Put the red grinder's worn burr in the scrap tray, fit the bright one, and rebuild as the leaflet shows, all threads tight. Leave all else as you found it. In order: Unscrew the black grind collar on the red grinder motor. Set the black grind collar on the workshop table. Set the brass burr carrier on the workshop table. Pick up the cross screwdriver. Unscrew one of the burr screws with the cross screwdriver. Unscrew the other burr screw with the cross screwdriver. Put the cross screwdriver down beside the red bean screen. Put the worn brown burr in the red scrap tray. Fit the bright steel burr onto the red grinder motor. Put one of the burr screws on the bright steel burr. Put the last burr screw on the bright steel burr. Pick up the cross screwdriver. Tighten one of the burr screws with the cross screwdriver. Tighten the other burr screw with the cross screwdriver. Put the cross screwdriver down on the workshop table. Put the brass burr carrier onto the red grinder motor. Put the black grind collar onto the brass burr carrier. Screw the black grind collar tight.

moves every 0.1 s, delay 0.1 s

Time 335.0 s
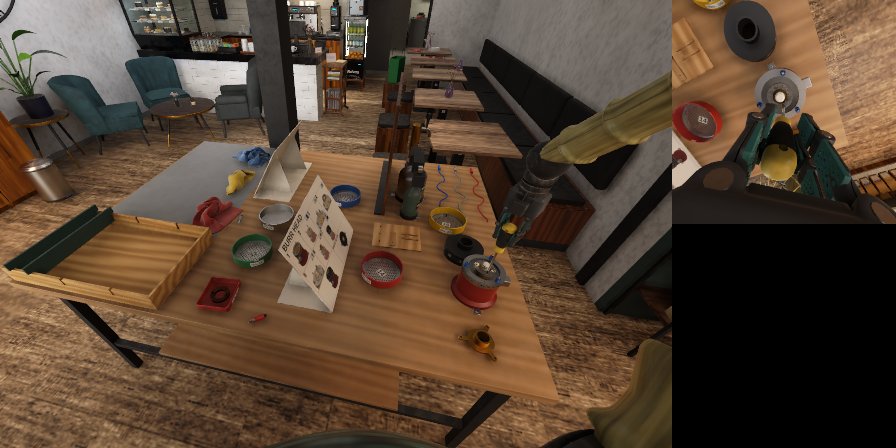C541 R623631396499600501554501416031e622485313 E484540

R501501495498556500500
R499501495498556499500
R498501494499556499500
R497501494499556499500e450493523
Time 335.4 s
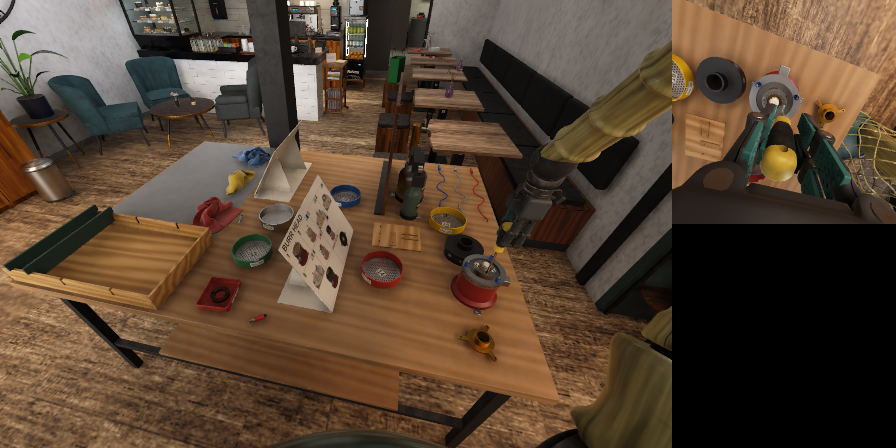C541 R624631394499600501472500404031e606480319 E484540

R496501495498556500500
R495501496498556500500
R495501497498556500500
R494501497498555500500
